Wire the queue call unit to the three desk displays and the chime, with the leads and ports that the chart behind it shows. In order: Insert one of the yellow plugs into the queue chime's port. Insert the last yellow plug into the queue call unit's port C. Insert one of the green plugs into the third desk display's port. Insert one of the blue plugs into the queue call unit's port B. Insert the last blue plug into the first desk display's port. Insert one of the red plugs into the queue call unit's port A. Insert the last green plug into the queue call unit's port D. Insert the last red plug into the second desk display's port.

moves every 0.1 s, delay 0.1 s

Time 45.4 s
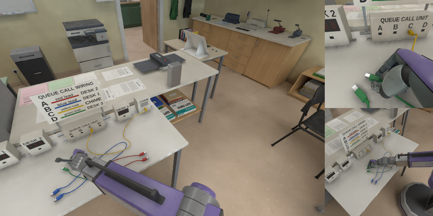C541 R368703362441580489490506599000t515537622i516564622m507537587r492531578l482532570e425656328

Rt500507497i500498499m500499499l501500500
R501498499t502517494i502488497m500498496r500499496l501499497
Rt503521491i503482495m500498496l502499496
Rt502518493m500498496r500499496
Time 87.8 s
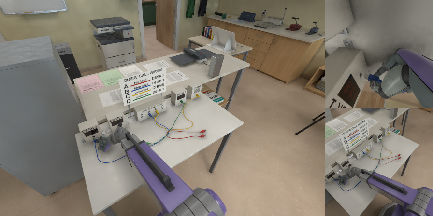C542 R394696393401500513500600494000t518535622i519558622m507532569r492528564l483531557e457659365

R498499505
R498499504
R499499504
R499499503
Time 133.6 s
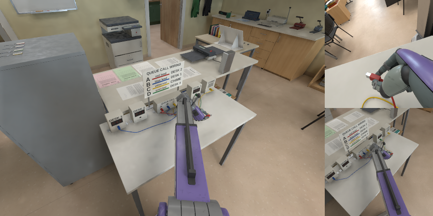C541 R574680435572549550529545415000t515539621i516562622m507533570r492529564l483531556e526642409

R479490495513486494500
R478491495513486494500
R477492495513485495500
R477493496512485496500
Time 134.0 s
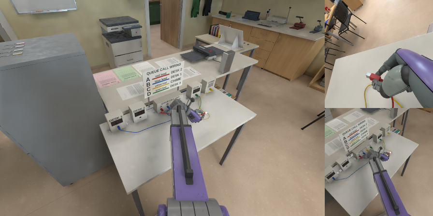C541 R564676434562532572548556433000t515539621i516562622m507533570r492529564l483531556e517643393

R477495496511484497500
R475495496511484498500
R475495495511484499500
R474496495511483499500
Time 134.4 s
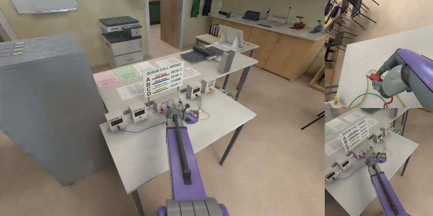C541 R553673433545517588563563456000t515539621i516562622m507533570r492529564l483531556e512644378

R474497496510482500500
R473498498509482501500
R472501504509482501500
R471504510508482502500
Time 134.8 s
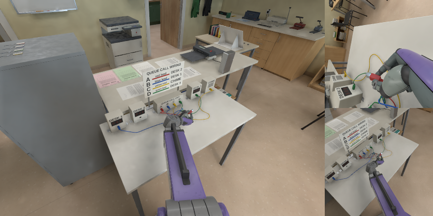C541 R541672434521503598571568482000t515539621i516562622m507533570r492529564l483531556e510647366

R470506514507481503500
R469506514506481504500
R469506512505481504500
R470506510505481504500t505517493
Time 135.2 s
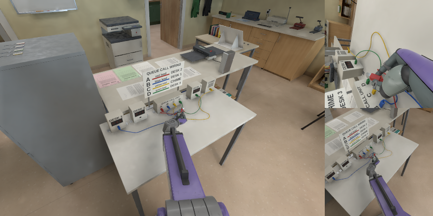C541 R527675440495495600569572508000t515539621i516562622m507533570r492529564l483531556e510652364

R471505508504481505500
R471505506503481506500
R471504503502481506500
R471503501501481506500
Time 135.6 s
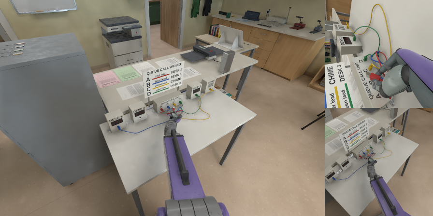C541 R513676442469488594558576528000t516539621i516562622m507533570r492529564l483531556e511654363

R471502499500480506500
R473501497499481506500
R473501494498481506500
R474501492497481506500
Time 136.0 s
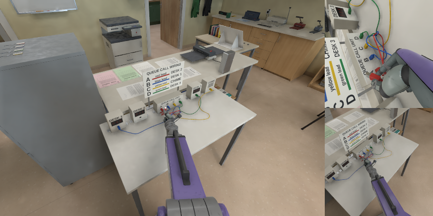C541 R500677440446485583541581541000t516539621i516562622m507533570r492529564l483531556e514655362

R474500490496481506500
R474499488495481505500
R475498485494481505500
R477498485493482505500
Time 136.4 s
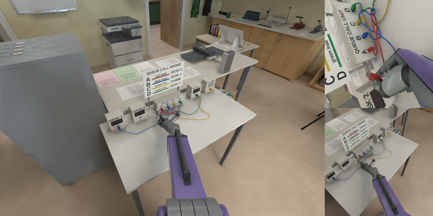C541 R488677434427485567523587544000t516539621i516562622m507533570r492529564l483531556e516653363

R477501488492482504500
R478504494492482503500
R479507500491482502500t501517492
R480509503490482501500
